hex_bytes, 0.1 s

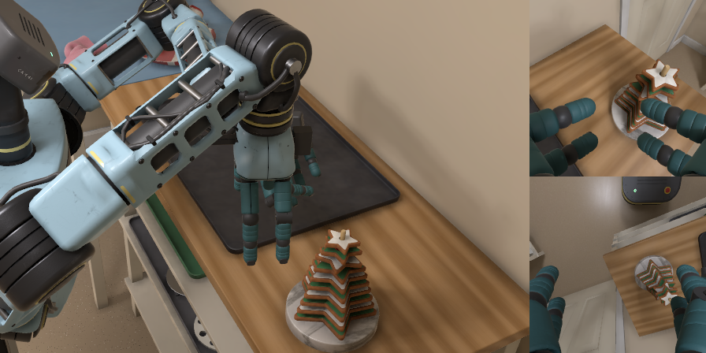R 15 542 629, 0 100 0, -12 0 99, 112, tips 19 -66 131, 19 66 131, -19 66 131, -19 -66 131. L 102 706 877, 72 66 -21, -27 0 -96, 36, tips 19 26 110, 19 -26 110, -19 -26 111, -19 26 111. Base. Camera 912, 2 61 79, 100 -4 0

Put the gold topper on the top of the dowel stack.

8018047FF80080080000080080080080080080080080080080080080078D6E87E780F7FD7F4AD7800800800800800800800800800800800800800800800
